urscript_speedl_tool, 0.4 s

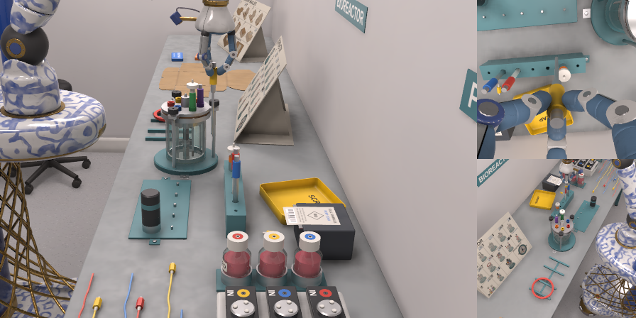R -48 337 1264, -1 100 0, 54 1 84, 12, tips 0 -14 146, 12 7 146, -12 7 146. Base. Camera 668, 1 41 91, 100 -3 0

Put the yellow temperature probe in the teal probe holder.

speedl(in_tool([-0.160, -0.053, 0.150, -0.01, 0.01, -0.13]), a=5)
rq_move(255)
set_thumb([0.000, 0.000, 0.000])
set_index([0.000, 0.000, 0.000])
set_middle([0.000, 0.000, 0.000])
set_base([0.000, 0.000, 0.000])
